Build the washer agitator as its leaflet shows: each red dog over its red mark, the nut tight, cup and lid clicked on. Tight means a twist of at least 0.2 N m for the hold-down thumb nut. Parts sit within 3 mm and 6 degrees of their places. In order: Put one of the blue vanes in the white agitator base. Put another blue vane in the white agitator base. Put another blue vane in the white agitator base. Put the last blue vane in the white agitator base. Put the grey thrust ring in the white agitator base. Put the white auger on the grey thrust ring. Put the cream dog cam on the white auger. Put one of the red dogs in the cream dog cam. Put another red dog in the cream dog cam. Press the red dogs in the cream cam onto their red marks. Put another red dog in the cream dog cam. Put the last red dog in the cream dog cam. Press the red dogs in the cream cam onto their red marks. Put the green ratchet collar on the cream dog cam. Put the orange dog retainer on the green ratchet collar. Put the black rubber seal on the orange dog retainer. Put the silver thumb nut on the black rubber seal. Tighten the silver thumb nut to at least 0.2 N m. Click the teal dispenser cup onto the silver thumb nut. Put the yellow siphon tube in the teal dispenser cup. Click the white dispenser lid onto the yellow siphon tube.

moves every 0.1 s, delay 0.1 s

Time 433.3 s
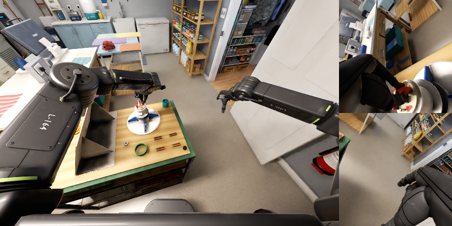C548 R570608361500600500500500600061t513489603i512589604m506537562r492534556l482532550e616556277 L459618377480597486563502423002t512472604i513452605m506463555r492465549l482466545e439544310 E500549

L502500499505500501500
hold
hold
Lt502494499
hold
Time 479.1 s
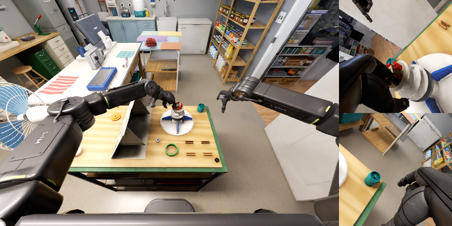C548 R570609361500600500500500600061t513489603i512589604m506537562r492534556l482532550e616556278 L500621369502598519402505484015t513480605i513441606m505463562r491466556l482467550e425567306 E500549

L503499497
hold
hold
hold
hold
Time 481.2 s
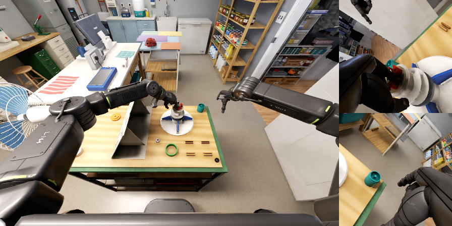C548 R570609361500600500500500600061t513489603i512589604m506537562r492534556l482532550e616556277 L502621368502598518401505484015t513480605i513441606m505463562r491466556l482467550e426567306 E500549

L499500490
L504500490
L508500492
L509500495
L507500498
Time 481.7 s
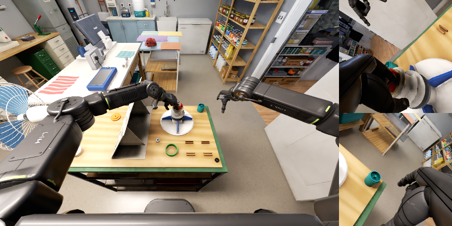C548 R570609361500600500500500600061t513489603i512589604m506537562r492534556l482532550e617556278 L504621365502598517401505484015t513480605i513441606m505463562r491466556l482467550e426567306 E500549

L504499500
L501499501
hold
hold
hold
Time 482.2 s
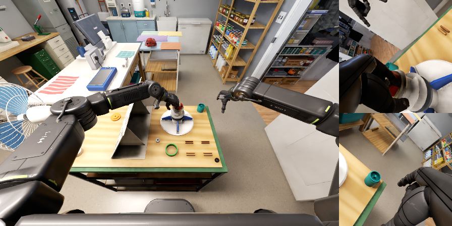C548 R570609361500600500500500600061t513489603i512589604m506537562r492534556l482532550e616556277 L505621366502598517401505484015t513480605i513441606m505463562r491466556l482467550e427567307 E500549

L499499500
hold
L499499500
L499500500
hold
hold
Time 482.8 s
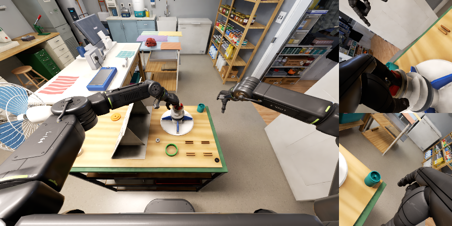C548 R570609361500600500500500600061t513489603i512589604m506537562r492534556l482532550e616556277 L505621367502598517401505484015t513480605i513441606m505463562r491466556l482467550e427567307 E500549

L499499499
hold
hold
hold
L499499499
hold
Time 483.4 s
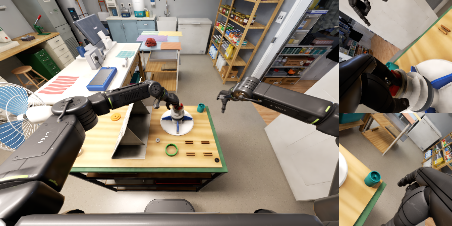C548 R570609361500600500500500600061t513489603i512589604m506537562r492534556l482532550e616556277 L505621367502598517401505484015t513480605i513441606m505463562r491466556l482467550e428567307 E500549

hold
L499499499
hold
hold
L499499499
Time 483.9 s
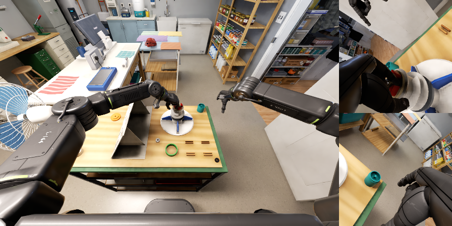C548 R570609361500600500500500600061t513489603i512589604m506537562r492534556l482532550e616556278 L505621367502598517401505484015t513480605i513441606m505463562r491466556l482467550e428567307 E500549

hold
hold
L499500499
hold
hold
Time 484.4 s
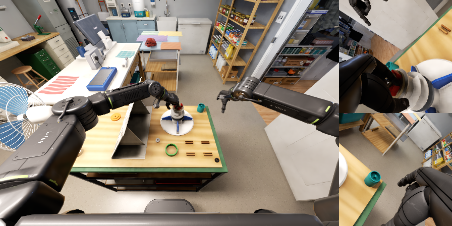C548 R570609361500600500500500600061t513489603i512589604m506537562r492534556l482532550e616556278 L505621367502598517401505484015t513480605i513441606m505463562r491466556l482467550e428567307 E500549

L499499499
hold
hold
hold
L499499496
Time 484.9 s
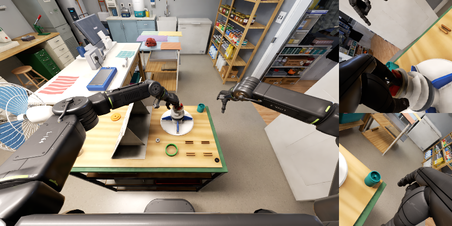C548 R570609361500600500500500600061t513489603i512589604m506537562r492534556l482532550e616556277 L505621367502598517401505484015t513480605i513441606m505463562r491466556l482467550e428567307 E500549

L498498494
L497497492
L496494492
L492485493e490488499
L486474494
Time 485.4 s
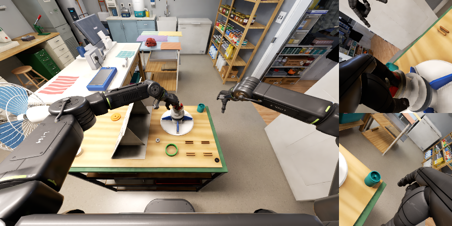C548 R570609361500600500500500600061t513489603i512589604m506537562r492534556l482532550e616556277 L504620365502598518401505484015t513480605i513441606m505463562r491466556l482467550e425566306 E500549

L476467496
L469467497
L474476497
hold
hold
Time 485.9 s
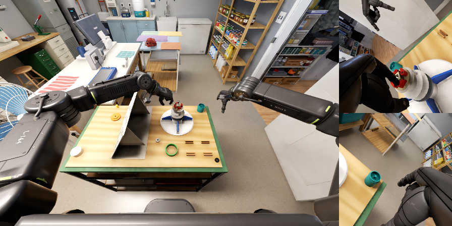C548 R570608361500600500500500600061t513489603i512589604m506537562r492534556l482532550e617556278 L495609364502598518402505484015t513480605i513441606m505463562r491466556l482467550e417560304 E500549

hold
hold
hold
Ri501500500
Ri503500500m499500510
Ri505500500m498511528 L499499499
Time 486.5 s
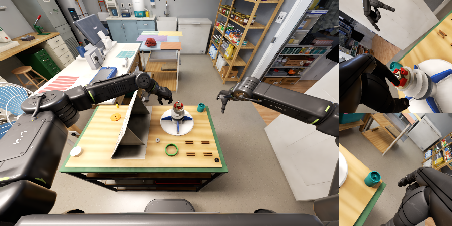C548 R570608361500600500500500600061t513489603i513589604m506537563r492534556l482532550e617556278 L495609364502598518401505484015t513480605i513441606m505463562r491466556l482467550e417560304 E500549

Ri506500500m499537539
Rm500548530
Rm502539513
Rm501521501
hold
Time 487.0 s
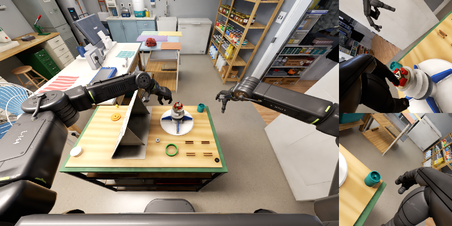C548 R570609361500600500500500600081t513489603i519589604m505584606r492534556l482532550e616556277 L495609364502598517401505484015t513480605i513441606m505463562r491466556l482467550e417560304 E500549

Rm500503500
R490504493t500502500i501499501m500499500 L491492498500498500500
R473514482 L477478498498494500500
R457523472t500501500 L463464497497490500500
R447527466 L455456496496487500500
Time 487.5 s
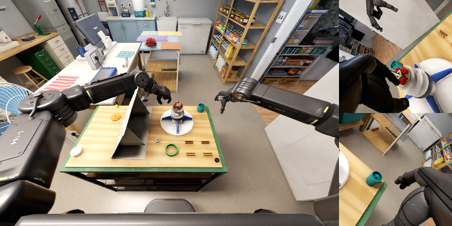C548 R565611358500600500500500600081t513491603i520588605m505588605r492534556l482532550e615558278 L491605364501599517402505480015t513480605i513441606m505463562r491466556l482467550e412557302 E500549

R444529464 L451454496495487500500e470476483
R443530464 L450455496495487500500e471475481
R444531464e478520522 L447461496495487499500
R444531464e473522524 L444469496495486499500
R443530464e469518527 L439476495495486499500
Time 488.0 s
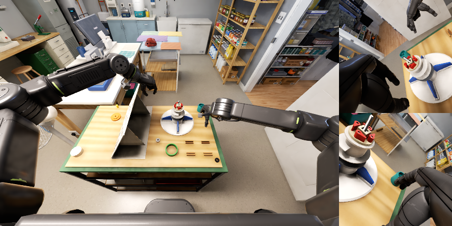C548 R544623344500600500500500600081t513491603i520588605m505588605r492534556l482532550e608565286 L472588363500599511407504462015t513480605i513441606m505463562r491466556l482467550e400548294 E500549

R443530463e461511532 L436482495495486499500
R443530463e454504536 L434485495495487499500
R444530464e447498538 L434486495495487499500
R445531464e439498537 L435487495495487499500
R446530464e432498534 L435487495496487499500
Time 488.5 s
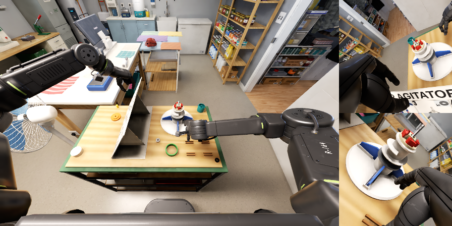C548 R521636330500600500500500600081t513491603i520588605m505588605r492534556l482532550e590568300 L446581361500600504416503445015t513480605i513441606m505463562r491466556l482467550e389547283 E500549

R452531467e431496529 L446489495497489499500
R461532473e437498521 L466493496
R474527482e452499513
R487517490e472501506
Re487499503 L501498499
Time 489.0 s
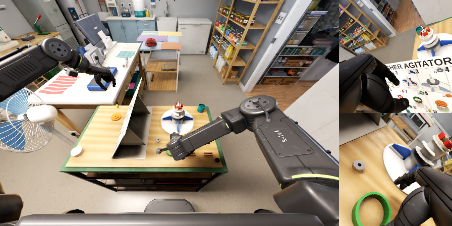C548 R504649319501600500500500600081t513491603i520588605m505588605r492534556l482532550e569568309 L430579360502600501423502436015t513480605i513441606m505463562r491466556l482467550e385546278 E500549

hold
hold
hold
R500500499
hold
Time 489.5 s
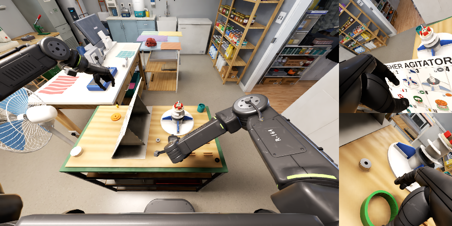C548 R503650319500600500500500600081t513491603i520588605m505588605r492534556l482532550e567567309 L429578360501600501423502436015t513480605i513441606m505463562r491466556l482467550e385546277 E500549

L503499499
L504499499
hold
hold
hold
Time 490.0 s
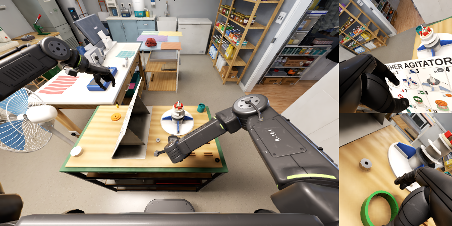C548 R503650319500600500500500600081t513491603i520588605m505588605r492534556l482532550e567567309 L430578360501600501423501436015t513480605i513441606m505463562r491466556l482467550e385546278 E500549

R502502499
R503505499e497498501
R504512499e496503500
R503518499501501501500e495508499
R502521499
R502520499
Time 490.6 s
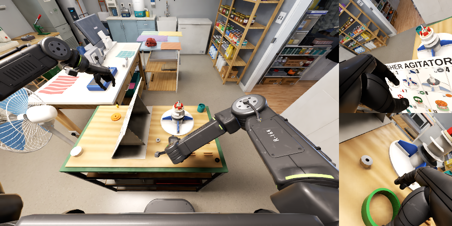C548 R504654319500600500500500600081t513491603i520588605m505588605r492534556l482532550e565569309 L430578360501600501423501436015t513480605i513441606m505463562r491466556l482467550e385546278 E500549

R502514499500500500500
hold
hold
hold
hold
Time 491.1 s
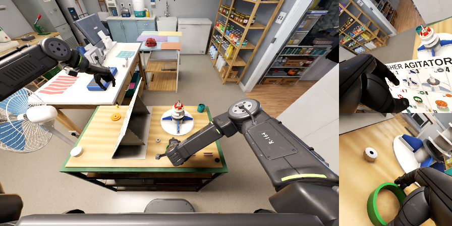C548 R504659319500600500500500600081t513491603i520588605m505587605r492534556l482532550e565572308 L430578360501600501423501436015t513480605i513441606m505463562r491466556l482467550e385546278 E500549

Rt500507501i500497500m500496500
Rt500513501i500492500m500491500
Rt500515501i500488500m500487500
Rt500506500i500488500m500488500
Ri499499500m500499500
Rt500512501i499498501m500499500r500500499
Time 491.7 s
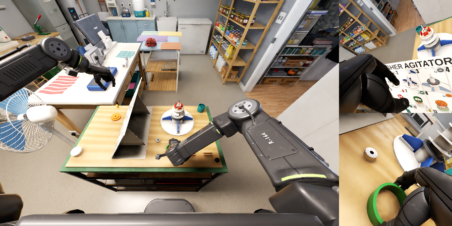C548 R504659319500600500500500600066t513499604i520578605m505578605r492534556l482532550e565572308 L430578360501600501423501436015t513480605i513441606m505463562r491466556l482467550e385546278 E500549

Rt500520500i499494501m500495500r500500497l501501498
Rt500522499i499490501m500491500
Rt500520499i499488501m500489500r500500497l501500498
Rt501519499l500500498
Rr500500498l500500498
Ri499489501r500500498l500500498
hold
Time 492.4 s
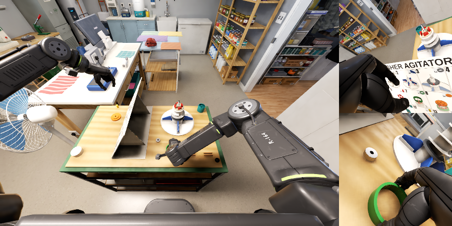C548 R504659319500600500500500600064t513502605i520580605m505579605r492533550l482533545e565572308 L430578360501600501423501436015t513480605i513441606m505463562r491466556l482467550e385546278 E500549

Rm501490499r500500498l500500498
hold
R501493502
R501482506r500501499l500501499
R501468513
R501456521
R502449528t501520499r499501499l500501500
